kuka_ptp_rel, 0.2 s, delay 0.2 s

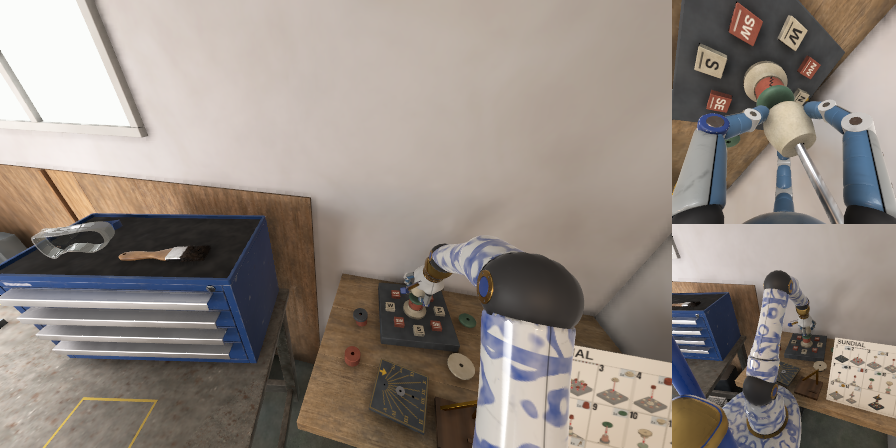R joints 1 31 3 98 2 27 -8, 644 20 150, 41 5 -91, 90 12 41, 48, tips 0 -27 146, 30 16 146, -31 18 146. Torso joints 576. Base. Camera 28 172 772, 82 19 -53, 23 -97 0

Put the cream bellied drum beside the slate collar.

PTP_REL {A1 -0.03, A2 -2.91, A3 -0.07, A4 -3.63, A5 -0.09, A6 6.55, A7 0.28}
GRIP(33.8)
